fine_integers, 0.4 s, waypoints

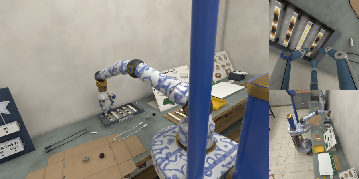R 666 188 88, 1 0 -100, 0 100 0, 35, tips 0 -26 147, 22 13 146, -22 13 147. Base. Camera -280 452 594, 82 -44 -36, -51 -86 -10
66650,18815,8849,3,31308,2,3521,0,-2574,14666,2186,1308,14634,-2229,1260,14667,0,0,0

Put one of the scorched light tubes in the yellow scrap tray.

65963,19327,2992,7,31317,-4,3508,0,-2578,14665,2207,1321,14642,-2200,1244,14618,1,-13,0
